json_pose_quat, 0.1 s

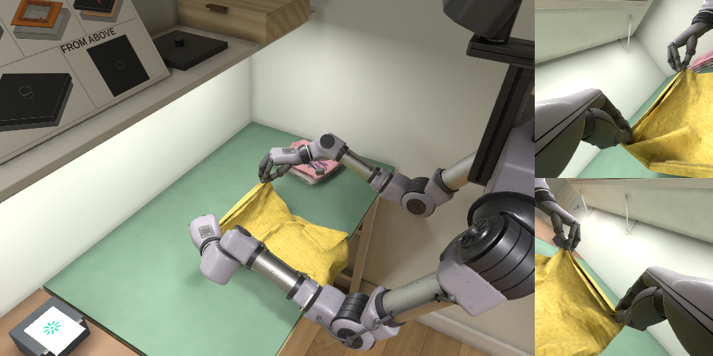R 682 -148 98, 46 36 -81, 64 50 59, 0, tips 14 40 125, 21 50 125, 5 50 127, -11 47 121, -28 49 109. L 685 143 98, 45 -37 -81, -63 51 -58, 0, tips 13 -44 125, 21 -49 125, 5 -53 127, -11 -47 122, -28 -48 110. Base. Camera 126 780 938, 40 -68 -61, -86 -51 1
{"right": {"position": [0.682, -0.148, 0.098], "rotation": [0.136, 0.415, 0.856, 0.276], "gripper": 0.000, "thumb": [0.014, 0.040, 0.125], "index": [0.021, 0.050, 0.125], "middle": [0.005, 0.050, 0.127], "ring": [-0.011, 0.047, 0.121], "little": [-0.028, 0.049, 0.109]}, "left": {"position": [0.685, 0.143, 0.098], "rotation": [0.130, -0.408, 0.860, -0.278], "gripper": 0.000, "thumb": [0.013, -0.044, 0.125], "index": [0.021, -0.049, 0.125], "middle": [0.005, -0.053, 0.127], "ring": [-0.011, -0.047, 0.122], "little": [-0.028, -0.048, 0.110]}, "base": [0.000, 0.000, 0.000]}

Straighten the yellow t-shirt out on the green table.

{"right": {"position": [0.682, -0.150, 0.090], "rotation": [0.130, 0.424, 0.857, 0.264], "thumb": [0.019, 0.072, 0.109], "index": [0.019, 0.032, 0.118], "middle": [0.005, 0.038, 0.120], "ring": [-0.010, 0.047, 0.121]}, "left": {"position": [0.684, 0.150, 0.089], "rotation": [0.129, -0.412, 0.862, -0.266], "thumb": [0.019, -0.076, 0.109], "index": [0.020, -0.033, 0.117], "middle": [0.005, -0.040, 0.120], "ring": [-0.011, -0.048, 0.122], "little": [-0.029, -0.048, 0.110]}}
